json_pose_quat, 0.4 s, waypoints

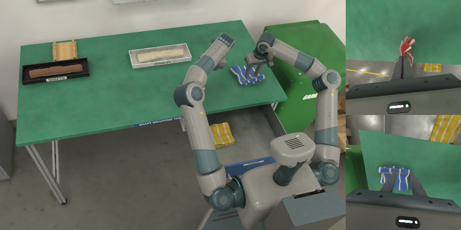R 690 -151 969, 14 -3 -99, -1 100 -3, 43. L 656 158 1016, 2 34 -94, 4 -94 -34, 3. Base. Camera -380 604 2195, 58 -18 -80, -23 -97 5
{"right": {"position": [0.690, -0.151, 0.969], "rotation": [0.069, -0.004, 0.997, -0.017], "gripper": 0.043}, "left": {"position": [0.656, 0.158, 1.016], "rotation": [0.174, -0.984, -0.019, -0.013], "gripper": 0.003}, "base": [0.000, 0.000, 0.000]}

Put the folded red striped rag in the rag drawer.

{"right": {"position": [0.731, -0.134, 0.962], "rotation": [0.070, -0.006, 0.996, -0.048]}, "left": {"position": [0.486, 0.115, 0.996], "rotation": [0.258, -0.966, -0.019, -0.004], "gripper": 0.004}}
